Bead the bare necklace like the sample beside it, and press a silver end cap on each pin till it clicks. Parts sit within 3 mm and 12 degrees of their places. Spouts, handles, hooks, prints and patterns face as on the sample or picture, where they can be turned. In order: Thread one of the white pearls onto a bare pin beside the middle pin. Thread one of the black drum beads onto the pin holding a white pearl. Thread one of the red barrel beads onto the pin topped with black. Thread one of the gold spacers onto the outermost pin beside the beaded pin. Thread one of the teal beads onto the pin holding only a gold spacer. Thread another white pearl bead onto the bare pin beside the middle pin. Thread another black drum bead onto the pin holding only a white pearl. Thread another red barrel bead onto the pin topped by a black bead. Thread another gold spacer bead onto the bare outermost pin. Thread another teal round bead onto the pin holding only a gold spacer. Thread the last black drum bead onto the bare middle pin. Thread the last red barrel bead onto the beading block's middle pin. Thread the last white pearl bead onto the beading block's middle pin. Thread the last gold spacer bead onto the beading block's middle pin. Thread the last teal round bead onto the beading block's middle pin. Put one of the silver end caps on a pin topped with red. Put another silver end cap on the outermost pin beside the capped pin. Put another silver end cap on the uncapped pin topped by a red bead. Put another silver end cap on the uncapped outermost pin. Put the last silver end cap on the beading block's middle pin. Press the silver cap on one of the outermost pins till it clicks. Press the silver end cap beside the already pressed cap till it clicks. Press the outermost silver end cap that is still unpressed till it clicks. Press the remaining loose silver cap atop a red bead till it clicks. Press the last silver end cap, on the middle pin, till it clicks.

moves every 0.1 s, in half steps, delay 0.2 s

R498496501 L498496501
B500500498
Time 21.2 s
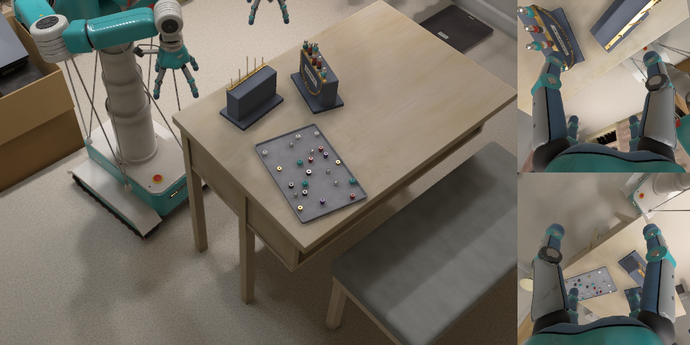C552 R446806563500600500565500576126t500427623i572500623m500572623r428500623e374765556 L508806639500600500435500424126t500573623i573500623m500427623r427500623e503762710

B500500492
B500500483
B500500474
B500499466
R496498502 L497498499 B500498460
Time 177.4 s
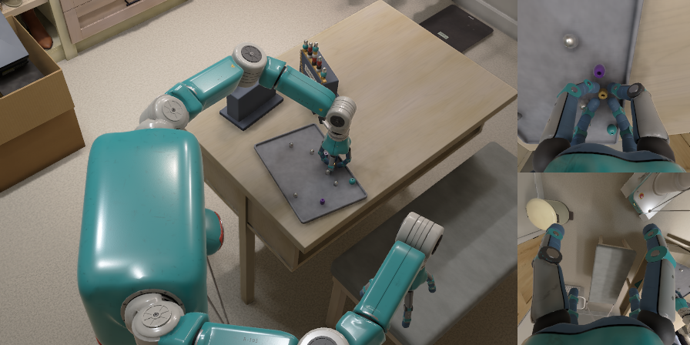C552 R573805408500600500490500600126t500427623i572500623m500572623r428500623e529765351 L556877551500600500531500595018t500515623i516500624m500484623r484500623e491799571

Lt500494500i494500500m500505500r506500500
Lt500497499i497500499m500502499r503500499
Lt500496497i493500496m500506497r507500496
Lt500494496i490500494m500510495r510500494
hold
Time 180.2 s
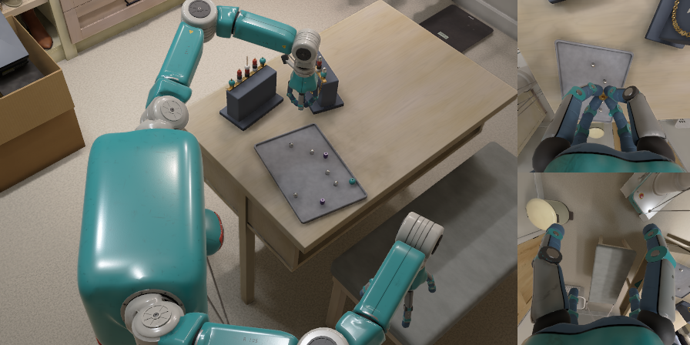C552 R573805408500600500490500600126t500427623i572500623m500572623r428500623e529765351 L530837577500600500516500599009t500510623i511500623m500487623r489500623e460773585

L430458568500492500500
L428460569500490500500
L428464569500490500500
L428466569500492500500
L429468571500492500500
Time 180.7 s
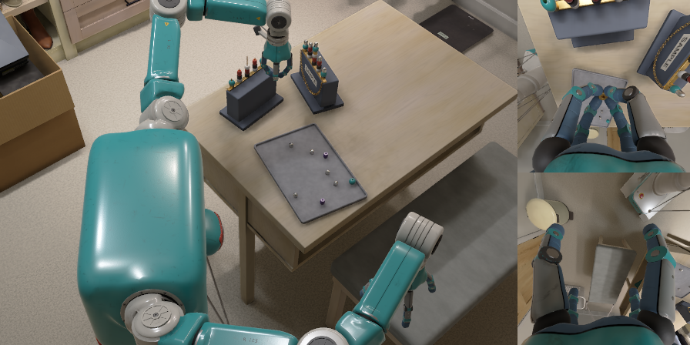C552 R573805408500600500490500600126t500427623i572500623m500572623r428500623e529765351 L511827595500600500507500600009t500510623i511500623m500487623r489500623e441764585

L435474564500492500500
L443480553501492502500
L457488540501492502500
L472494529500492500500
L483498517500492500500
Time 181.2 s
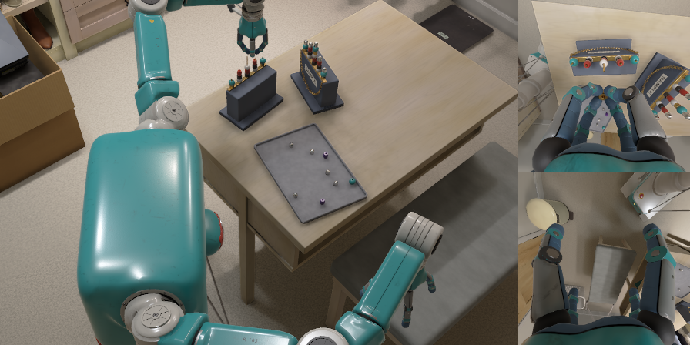C552 R573805408500600500490500600126t500427623i572500623m500572623r428500623e529765351 L493820612500600500499500600009t500510623i511500623m500487623r489500623e429757581

L492500506
L496500502500498500500
hold
hold
hold
hold
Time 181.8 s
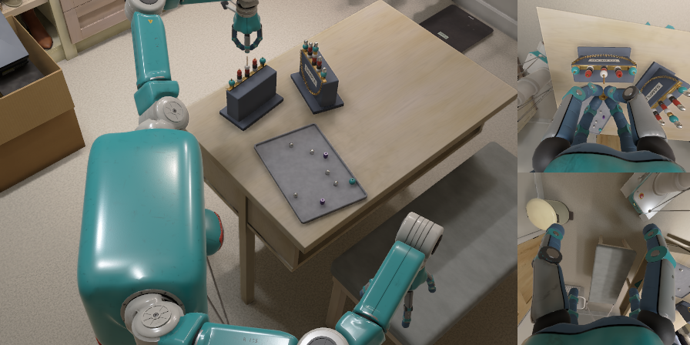C552 R573805408500600500490500600126t500427623i572500623m500572623r428500623e529765351 L491820615500600500495500600009t500510623i511500623m500487623r489500623e428757580

L500516500
L499532503t500496498m500509495
L498530501
L497518499
L499512498
L500512500
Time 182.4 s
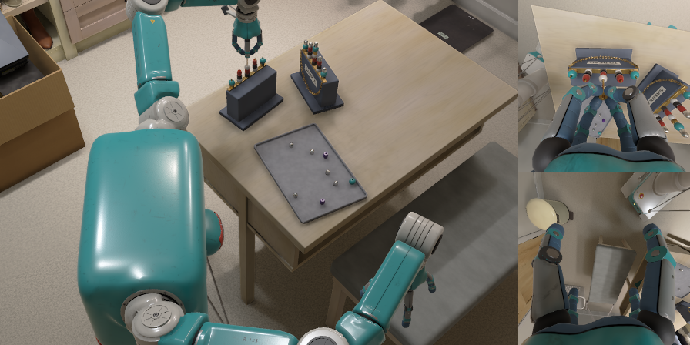C552 R573805408500600500490500600126t500427623i572500623m500572623r428500623e529765351 L491826615500600500496500600009t500510623i511500623m500488623r489500623e429757581

L498518501
L498524501
L497528499
L499526498
L498520501
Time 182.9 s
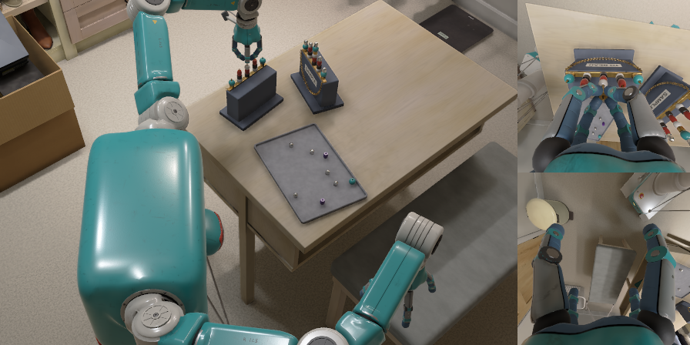C552 R573805408500600500490500600126t500427623i572500623m500572623r428500623e529765351 L491831615500600500496500600009t500510623i511500623m500488622r489500623e430758581

L498510501
L500502500
hold
hold
L497498499t500496498i493500496m500506497r507500496
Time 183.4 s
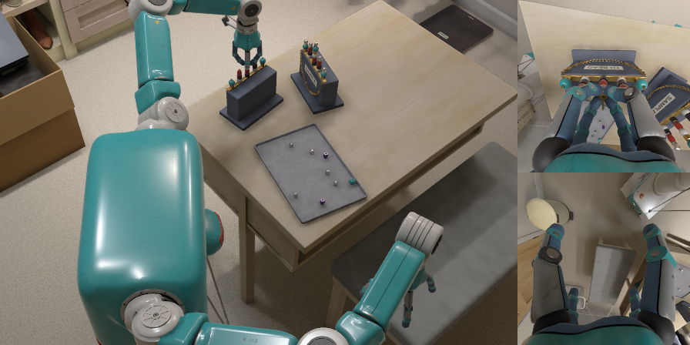C552 R573805408500600500490500600126t500427623i572500623m500572623r428500623e529765351 L491836615500600500496500600009t500510623i511500623m500488622r489500623e431759582

L497500499t500499499i498500499m500502499r502500499
Lt500501500i501500500m500499500r499500500
L500496500t500502500i502500500m500498500r498500500
L500494500t500503500i503500500m500497500r497500500
L500488500t500504500i504500500m500496500r496500500
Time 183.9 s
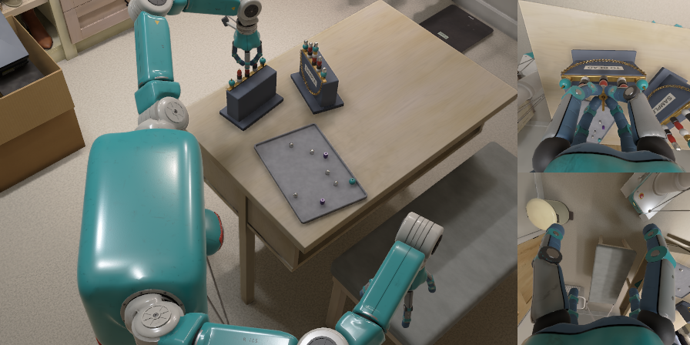C552 R573805408500600500490500600126t500427623i572500623m500572623r428500623e529765351 L491836615500600500496500600012t500511623i512500624m500486623r488500623e431759582

L498478501t500509500i509500500m500492500r492500500
L499466498m500495500
L505454491500502500500i505500500m500496500
L517448479500506500500
L541468455500508500500t500501500
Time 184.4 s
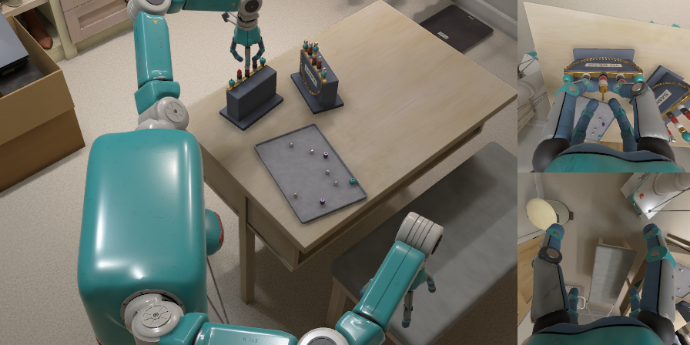C552 R573805408500600500490500600126t500427623i572500623m500572623r428500623e529765351 L491830615500600500496500600027t500520623i520500623m500480623r480500623e430758581

L565496432500510500500
L575512421500510500500
L575516421500508500500
L575518419500508500500
L575520419500508500500
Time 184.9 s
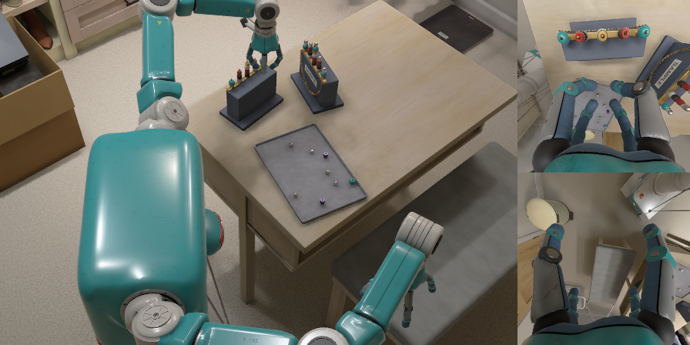C552 R573806408500600500490500600126t500427623i572500623m500572623r428500623e529765351 L506827599500600500504500600030t500522623i521500623m500478623r479500623e435760583

L575524421500508500500e570530507
L574524423499508498500
L575524421499510498500
L572528422500508500500
L572528422500508500500
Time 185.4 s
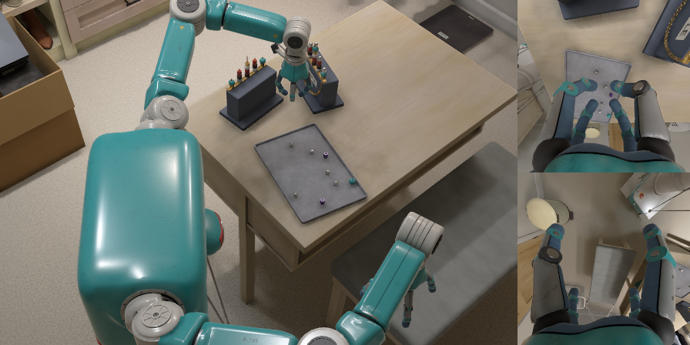C552 R573805408500600500491500600126t500427623i572500623m500572623r428500623e529765351 L529835576500600500512500599030t500522623i521500623m500478623r479500623e458771585

L572530422500508500500
L574532421499508498500
L573536424499508498500
L570538428500510500500
L568542428502510499500
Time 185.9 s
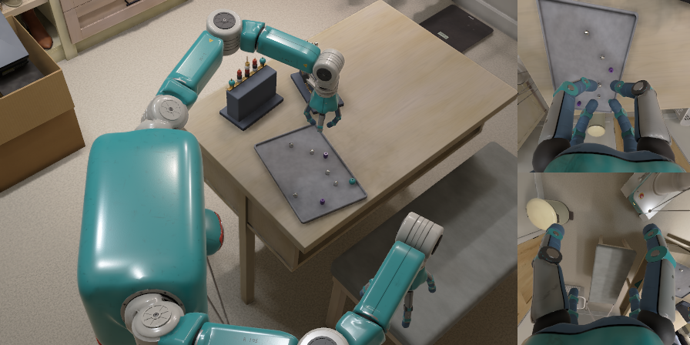C552 R573805408500600500491500600126t500427623i572500623m500572623r428500623e529765351 L549844555500600500520501598030t500522623i521500623m500478623r479500623e481781578

L565550427502508499500
L562554434499508498500
L550558446499508498500
L535556462499508498500
L519540480500506500500
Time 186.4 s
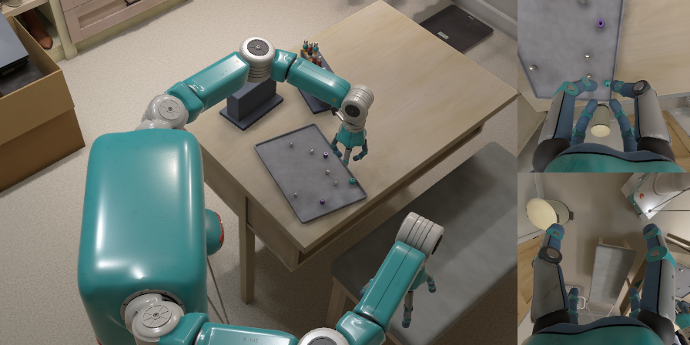C552 R574806408500600500491500600126t500427623i572500623m500572623r428500623e529765351 L565857538500600500527500596030t500522623i521500623m500478623r479500623e498790566

L507524492500504500500
L499512498
hold
hold
hold
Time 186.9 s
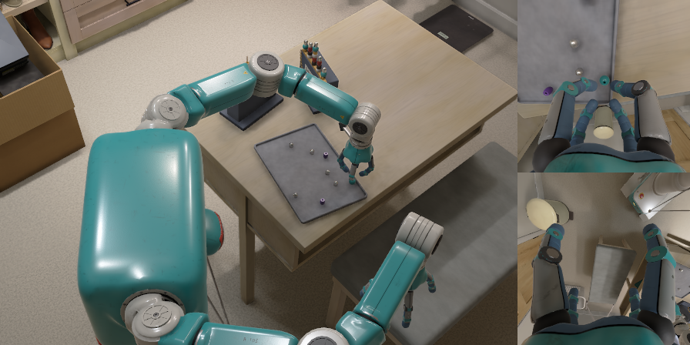C552 R573805408500600500490500600126t500427623i572500623m500572623r428500623e529765351 L569866534499600500531500595030t500522623i521500623m500478623r479500623e503796560

hold
L500518500
L500536500
L497540499
L497530499
L498520501
L500512500
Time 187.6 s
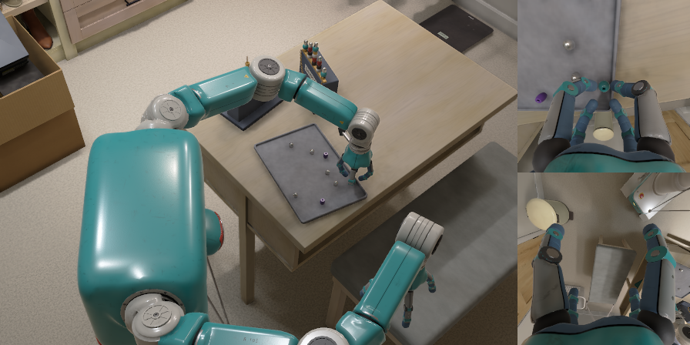C552 R574806408500600500491500600126t500427623i572500623m500572623r428500623e529765351 L569873534499600500531500595030t500522623i521500623m500478623r479500623e504801558

L499506498
hold
hold
Lr499500500
hold
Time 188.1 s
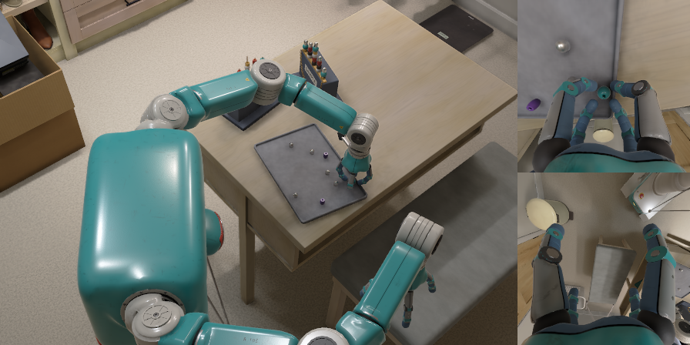C552 R573805408500600500490500600126t500427623i572500623m500572623r428500623e529765351 L569876534499600500531500595030t500521623i521500623m500478623r479500623e504802558

hold
L498498501t500495500i494500500m500504500r505500500
L498500501
Lt500495500m500504500
Lt500495500i494500499m500504500r505500500
Lt500495500i494500499m500504500r505500500
Lt500495500i495500500m500504500r505500500
Lt500495500i499500500m500505500r501500500
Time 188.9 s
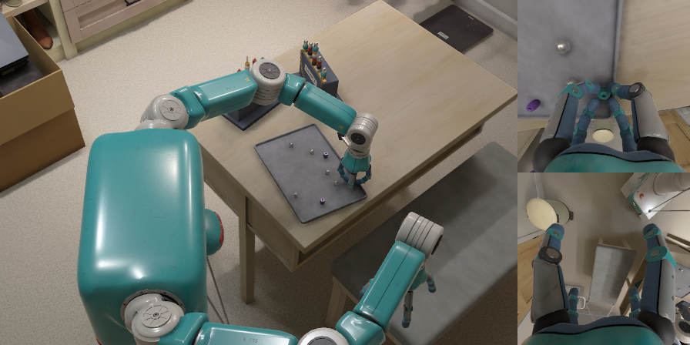C552 R573805408500600500490500600126t500427623i572500623m500572623r428500623e529765351 L569876534500600500531500595018t500515623i514500623m500483623r484500623e504802558

L497502499500502500500t500501500i501500500m500503500
Lt500497498i493500497m500505498r506500497
L497502499500500500500t500494496i489500495m500508495r510500495
Li490500495
L498498501
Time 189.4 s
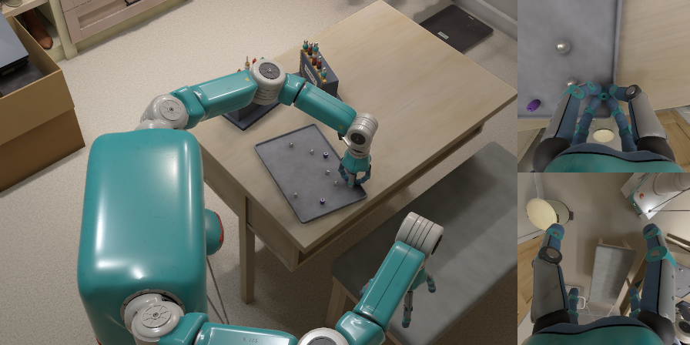C552 R573805408500600500490500600126t500427623i572500623m500572623r428500623e529765351 L569876534500600500532500595013t500512623i512500623m500486623r486500623e504802558

L498484501t500495498i492500496
L496466502
L493444503500498500500
L485426511500494500500t500497499i495500498m500503499r504500499e489454523
L470416530500492500500t500496498i494500497m500505498r505500498
